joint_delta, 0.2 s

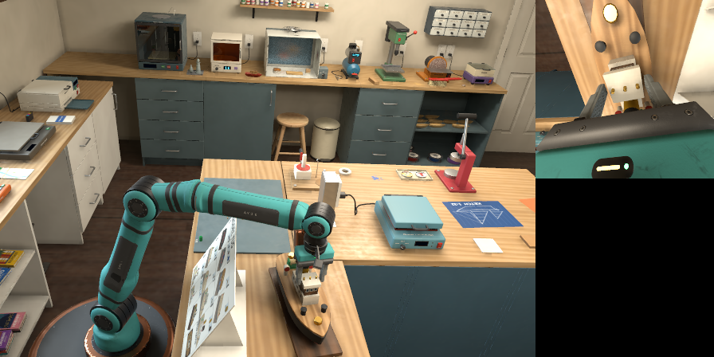R joints 18 14 75 0 91 -119, 765 -226 174, 0 0 -100, -98 -19 0, 65. Base. Camera 537 -1240 1127, 6 86 -51, 100 -4 6

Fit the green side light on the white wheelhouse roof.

R500502479500519500500 B500500500
